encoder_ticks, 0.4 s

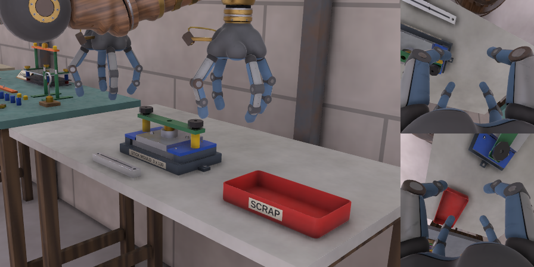R joints 32 6 -22 101 2 -107 8, 562 -343 177, 0 -1 -100, 95 -31 0, 118, tips 0 -74 179, 64 0 179, 0 64 179, -64 0 179. L joints 30 2 -52 104 2 -105 0, 517 84 162, 0 0 -100, -93 37 0, 117, tips 0 73 179, 63 0 179, 0 -63 179, -63 0 179. Torso joints 645. Camera -178 -999 392, 67 69 -27, 72 -69 2
2417,2114,1793,3201,2070,835,2145,118,0,-74,179,64,0,179,0,64,179,-64,0,179,2391,2074,1461,3228,2066,853,2047,117,0,73,179,63,0,179,0,-63,179,-63,0,179,645

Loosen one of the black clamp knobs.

2360,2108,1808,3196,2070,846,2628,81,0,-55,179,43,0,179,0,43,179,-43,0,179,2418,2121,1386,3199,2113,859,1635,80,0,55,179,42,0,179,0,-43,179,-42,0,179,645
